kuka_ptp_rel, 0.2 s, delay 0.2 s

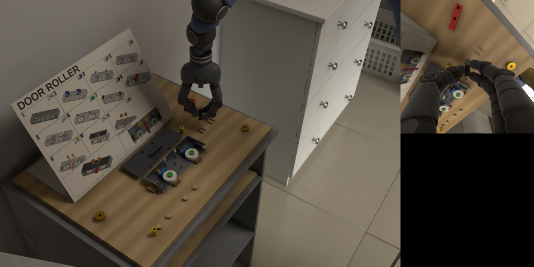R joints 21 129 -59 120 -44 17 -42, 298 -788 89, 1 1 -100, -79 62 0, 8, tips 0 -16 177, 15 15 178, -15 15 178. Torso joints 625. Base. Camera 956 56 1023, -44 -57 -69, -79 61 0

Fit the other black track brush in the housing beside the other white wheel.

PTP_REL {A1 1.36, A2 -1.10, A3 1.75, A4 2.56, A5 -2.40, A6 -1.36, A7 19.78}
GRIP(0.0)
